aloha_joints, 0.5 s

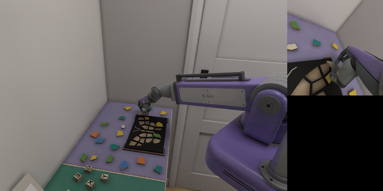R joints -3 71 11 -11 -33 16, 632 25 41, 3 -2 -100, 99 -10 3, 0, tips 18 34 105, 19 59 104, 7 33 70, -7 29 64, -17 31 56. Torso joints 701. Base. Camera -56 634 650, 66 -58 -47, -65 -76 2
[-0.052, 1.241, 0.011, -0.197, -0.583, 0.278, 0.00, 0.018, 0.034, 0.105, 0.019, 0.059, 0.104, 0.007, 0.033, 0.070, -0.007, 0.029, 0.064, -0.017, 0.031, 0.056, 0.701, 0.000, 0.000, 0.000]

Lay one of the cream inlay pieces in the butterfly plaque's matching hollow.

[0.070, 1.247, 0.009, 0.560, -0.757, -0.991, 0.00, 0.018, 0.039, 0.101, 0.020, 0.051, 0.100, 0.007, 0.033, 0.069, -0.008, 0.029, 0.063, -0.016, 0.031, 0.057, 0.701, 0.000, 0.000, 0.000]
